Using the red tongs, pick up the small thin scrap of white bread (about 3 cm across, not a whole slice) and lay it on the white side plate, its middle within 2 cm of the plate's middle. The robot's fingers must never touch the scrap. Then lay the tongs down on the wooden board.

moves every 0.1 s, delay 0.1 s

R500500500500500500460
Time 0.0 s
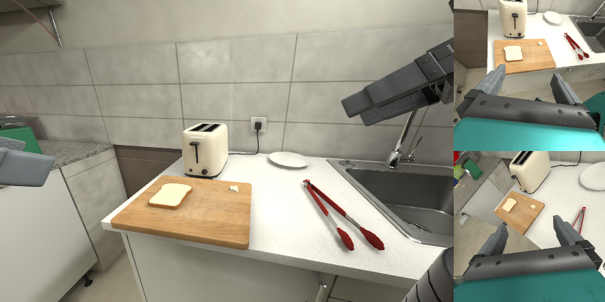C520 R553509314442557558579523556094e620534253 L445518288540556573588500452094e381544227

R501504503499495499500
R502511507498488497500
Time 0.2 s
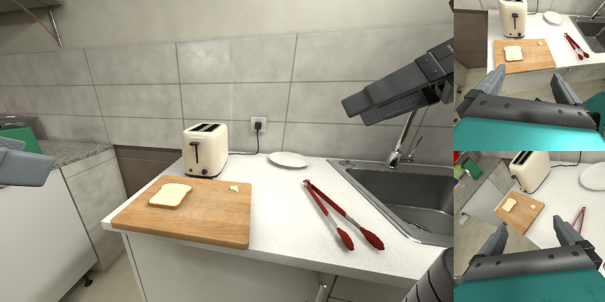C520 R553509315441558556578523559088e620535254 L445518288540556573588500452094e381544227

R504516509497484496500
R504515508497483495500
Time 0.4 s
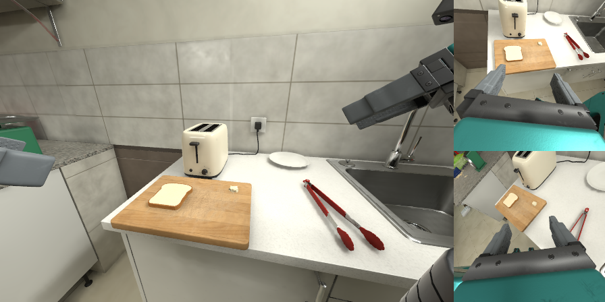C520 R554513317436561547571522567070e620537258 L445518288540556573588500452094e381544227

R504514507498483495500
R504514507498483495500
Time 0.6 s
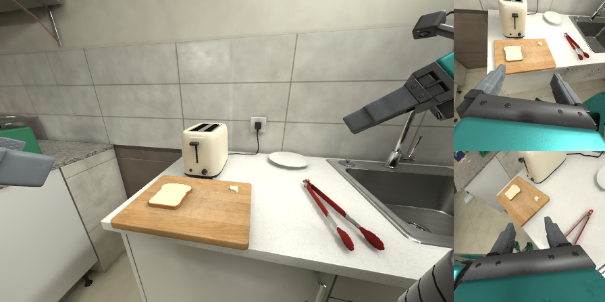C520 R555516318433564537562521576054e621538262 L445518288540556573588500452094e381544227

R504513507498483495500
R504512507499483494500
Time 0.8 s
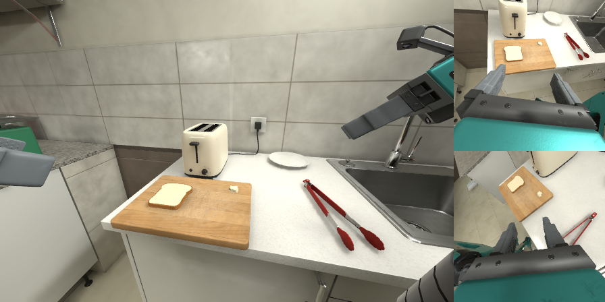C520 R555519320431567527552520583054e620538265 L445518288540556573588500452094e381544227

R504512506499483494500
R504512505499483495500
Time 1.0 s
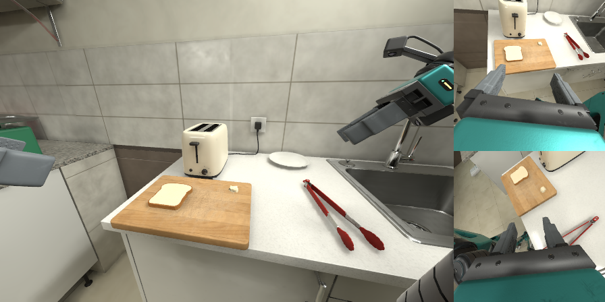C520 R556521321431570517541518589054e620537270 L445518288540556573588500452094e381544227

R504512505500483495500
R504512506500483494500
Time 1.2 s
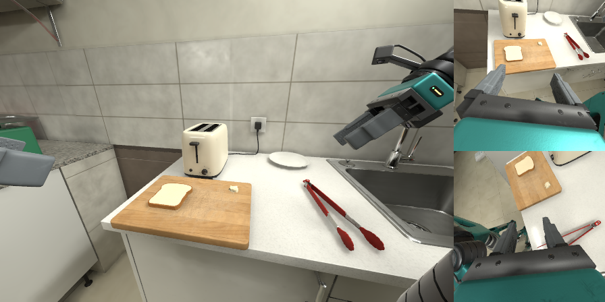C520 R557524322432573508529517594054e619537273 L445518288540556573588500452094e381544227

R504511506500484494500
R505511506501484494500
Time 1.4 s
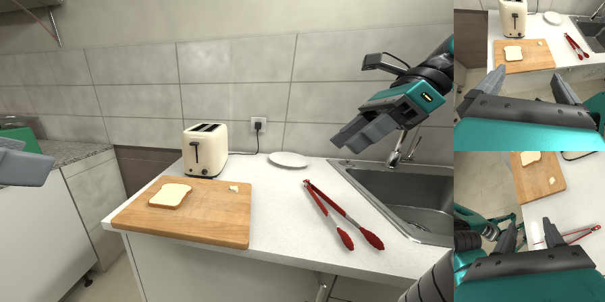C520 R558527324435576499518516597054e618536277 L445518288540556573588500452094e381544227

R505511505501483495500
R505510505501483495500
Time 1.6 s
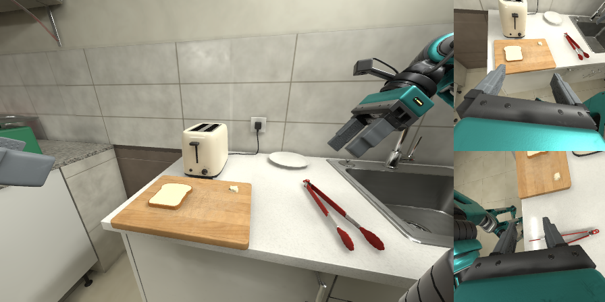C520 R559529325438578492505515599054e617536281 L445518288540556573588500452094e381544227

R505510506502483494500e496490510
R505511506502483495500e497487507
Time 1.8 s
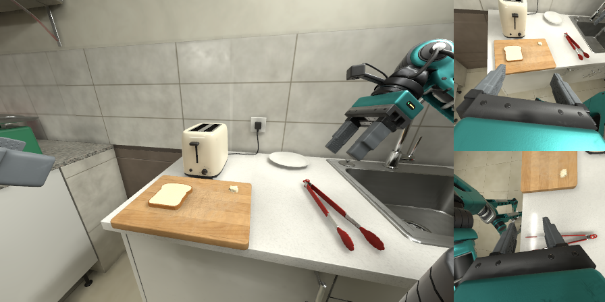C520 R561531326443581485493513599054e617534284 L445518288540556573588500452094e381544227

R505511506502483495500e496489509
R505510506503483495500e497484504
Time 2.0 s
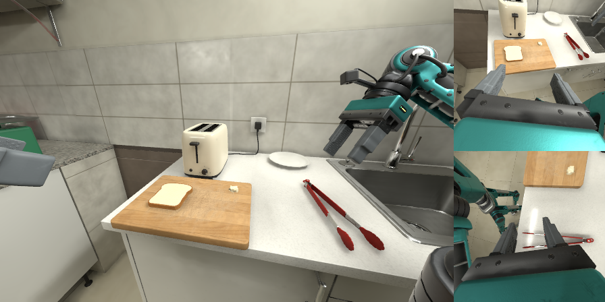C520 R562534328449583479480513597054e616531286 L445518288540556573588500452094e381544227

R505510506503483495500e497479501
R505510506504483496500e496480502
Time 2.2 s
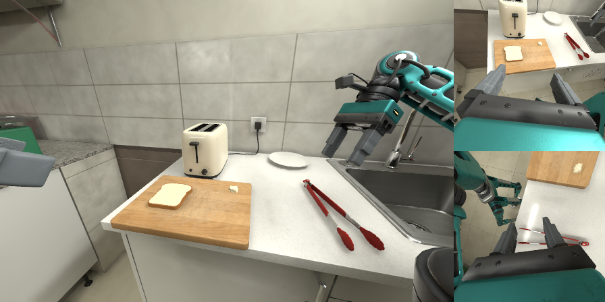C520 R563536329455585474468511594054e615527286 L445518288540556573588500452094e381544227

R506511507504483496500e496482502
R506511507504483496500e495483504
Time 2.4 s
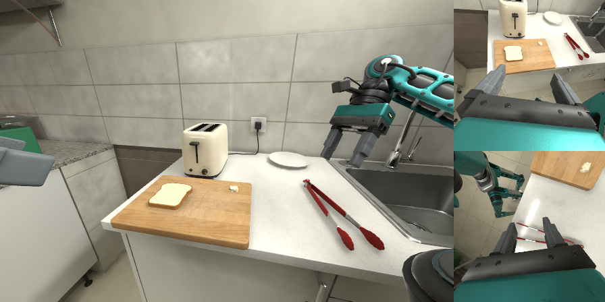C520 R564538330461587471456510589054e614523287 L445518288540556573588500452094e381544227

R505511507504483496500e495486504
R505511507504483497500e495489505
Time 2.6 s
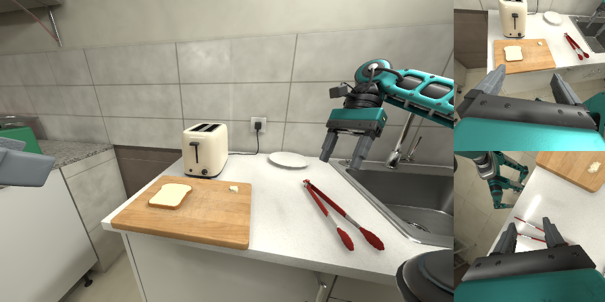C520 R565541332468589469444509583054e613519288 L445518288540556573588500452094e381544227

R506511507505483497500e496490503
R506511507505483497500e495488503
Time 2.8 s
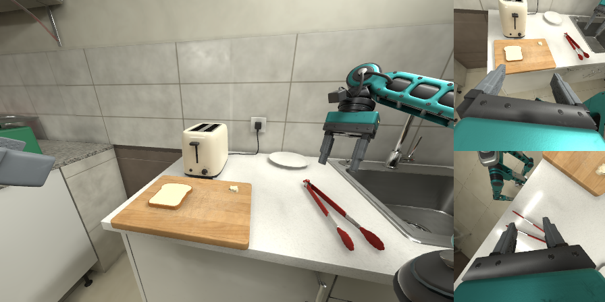C520 R567543334474591468434507575054e612517289 L445518288540556573588500452094e381544227

R505511507505483497500e495489503
R505511508505483498500e496491502
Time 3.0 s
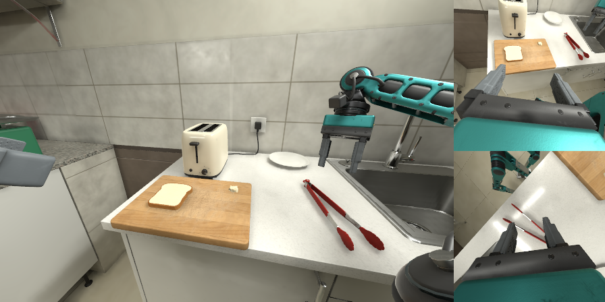C520 R568546335480593468425507566054e611515289 L445518288540556573588500452094e381544227

R505511508505483498500e496490501
R505512509506483498500e495487500
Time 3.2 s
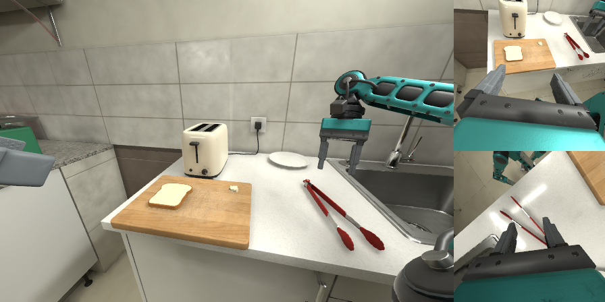C520 R569548337486594469417505555054e610513290 L445518288540556573588500452094e381544227

R504513509506483499500e495485498
R505513509505483499500e494484498
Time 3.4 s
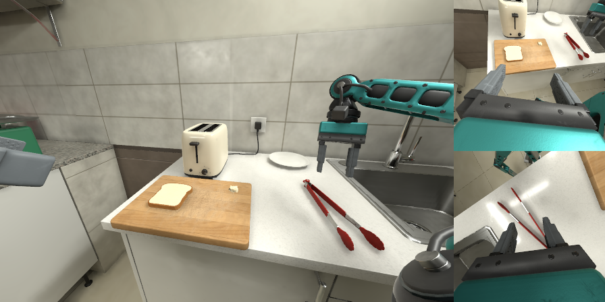C520 R570551339490596472410504544054e609509290 L445518288540556573588500452094e381544227

R505513509505483500500e493484498
R505514509506482500500e495488498
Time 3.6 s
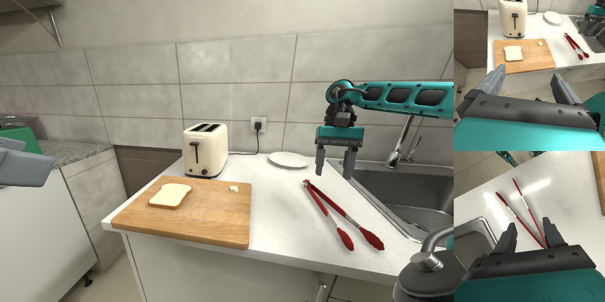C520 R571554341494597474405503532054e607506289 L445518288540556573588500452094e381544227

R505514509506482500500e499498500
R504515509505483501500
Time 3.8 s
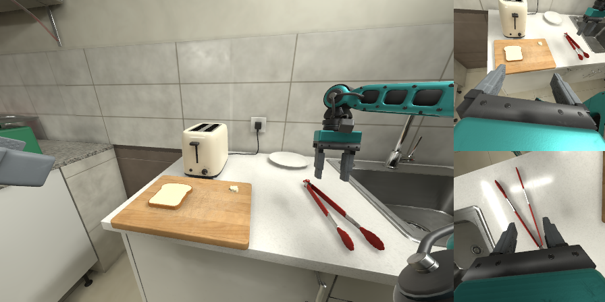C520 R572557343498598478402502518054e607505289 L445518288540556573588500452094e381544227

R504518510505485501500
R504521511505487501500
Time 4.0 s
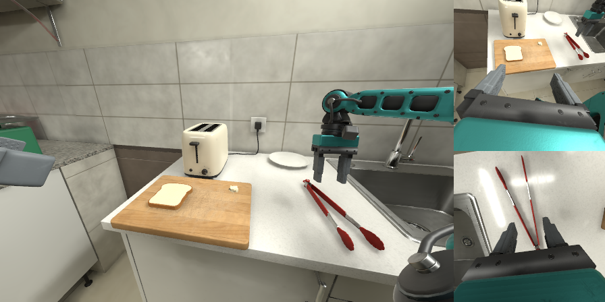C520 R573561345499598482400500506054e608507290 L445518288540556573588500452094e381544227

R504522509503491500500
R503521507
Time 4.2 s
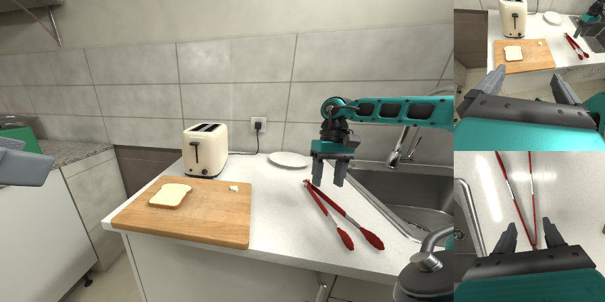C520 R574566347500599484400500498054e608510291 L445518288540556573588500452094e381544227

R502515505e502510504
R501507502
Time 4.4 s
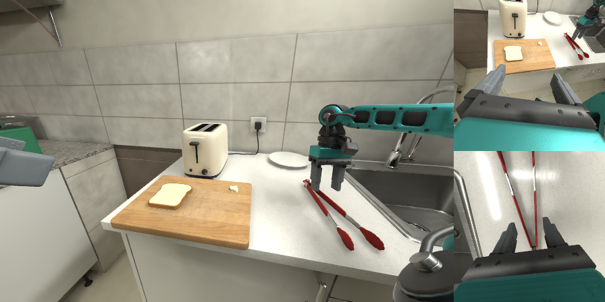C520 R574570349500599484400500498054e608512292 L445517288540556573588500452094e381544227

R501502500
R500500500
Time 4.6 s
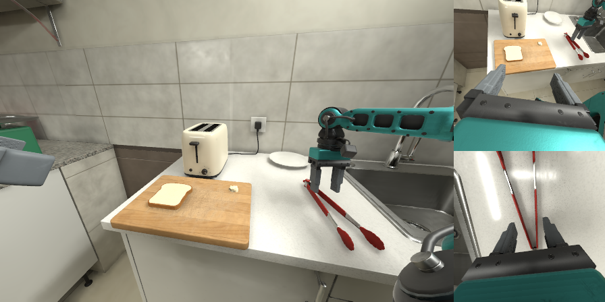C520 R575570349501599484400500498054e609512292 L445517288540556573588500452094e381544227

hold
hold
R500508499
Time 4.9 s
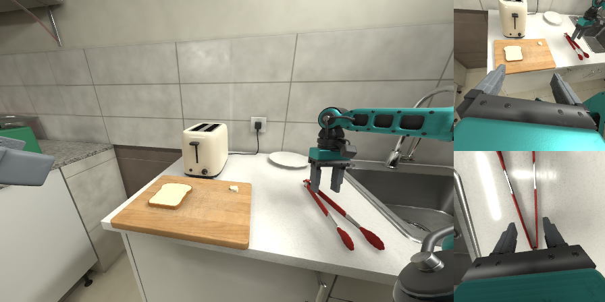C520 R575570349501599484400500498054e608512292 L445517288540556573588500452094e381544227

R500516499
R500517500
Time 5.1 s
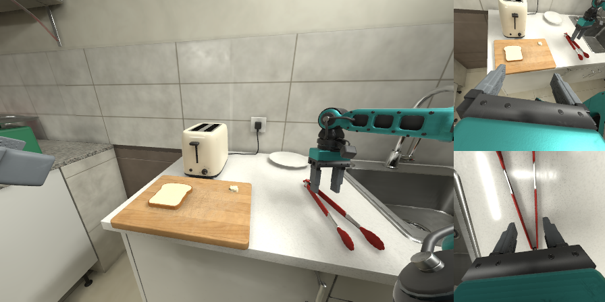C520 R575573348501599484400500498054e609513292 L445517288540556573588500452094e381544227

R500515500
R500512500
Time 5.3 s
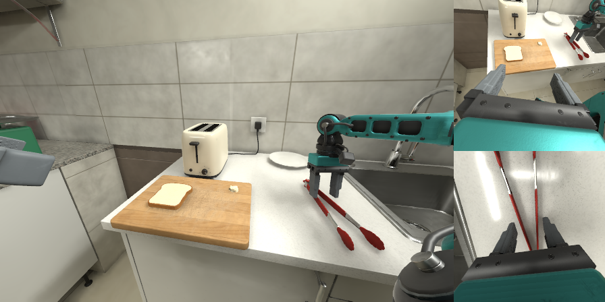C520 R575576348500599484400500498054e609513293 L445517288540556573588500452094e381544227

R500508500
R500504500
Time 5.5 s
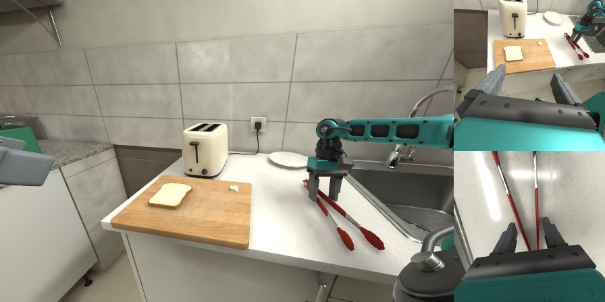C520 R575579348500599484400500498054e609514293 L445517288540556573588500452094e381544227

hold
hold
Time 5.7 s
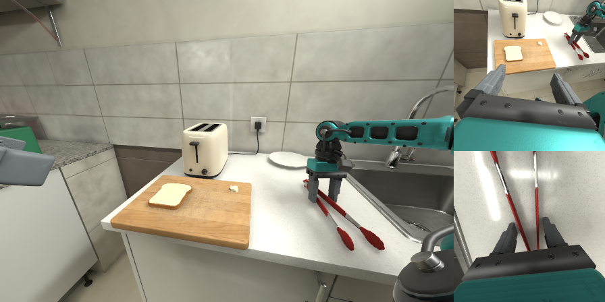C520 R575580348500599484400500498054e609514293 L445517288540556573588500452094e381544227

R500500500500500501478
hold
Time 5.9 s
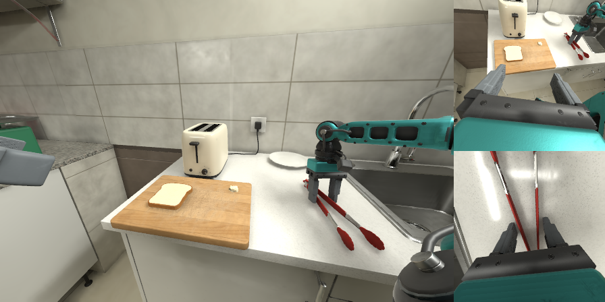C520 R575580348500599484400500498054e609514293 L445517288540556573588500452094e381544227

hold
hold
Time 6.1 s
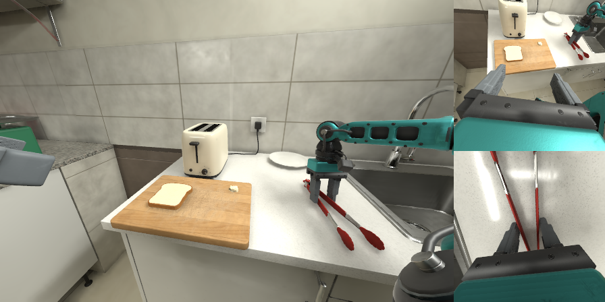C520 R575580348500599484400499498036e609514293 L445517288540556573588500452094e381544227

hold
hold
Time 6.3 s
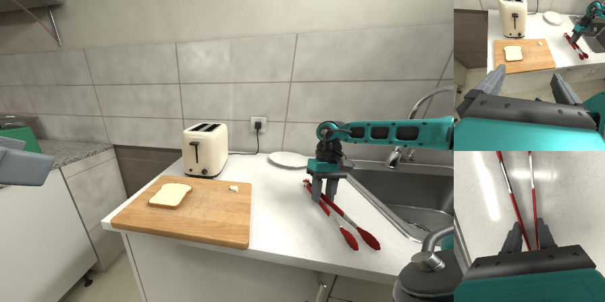C520 R575580348500599484400499498033e609514293 L445517288540556573588500452094e381544227

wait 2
R500490499
R500478499
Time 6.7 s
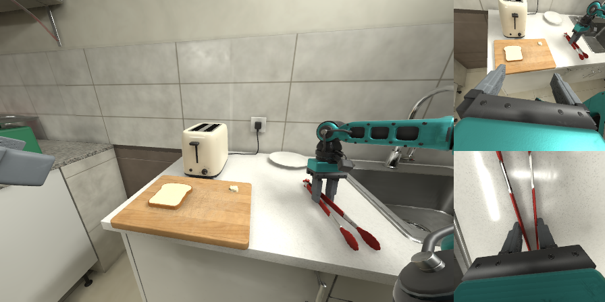C520 R575578348500599484400499498033e609513292 L445517288540556573588500452094e381544227

R500468498
R500463496500502499500
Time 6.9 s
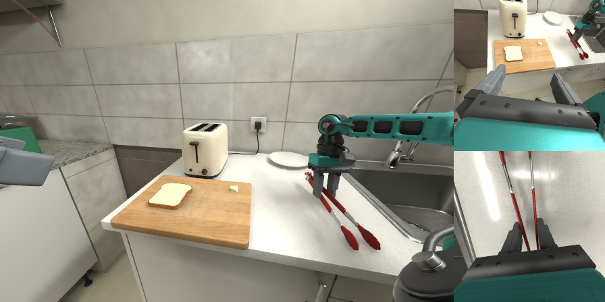C520 R575571348500599484400499498033e609512291 L445517288540556573588500452094e381544227

R500466495500508500500
R500472495500514500500
